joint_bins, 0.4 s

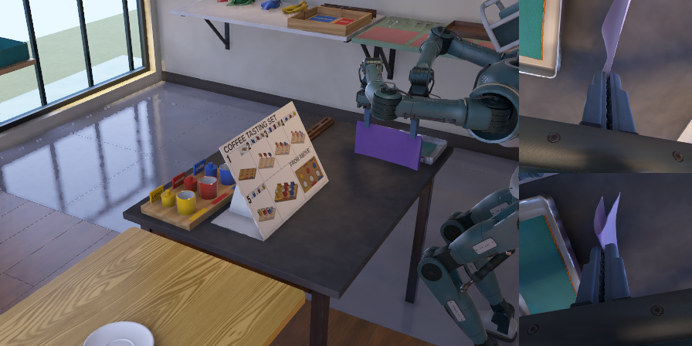R joints 105 -4 -96 99 -76 81 -80, 313 105 139, -1 -1 -100, 0 100 -1, 2. L joints 94 28 -89 91 93 -94 63, 484 99 140, -1 1 -100, 0 100 1, 2. Torso joints 287. Base. Camera -245 2008 1007, 47 -75 -47, -85 -53 0

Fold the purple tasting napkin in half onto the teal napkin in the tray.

127 143 123 144 123 125 129 12 123 112 130 116 123 129 132 11 132 128 128 128
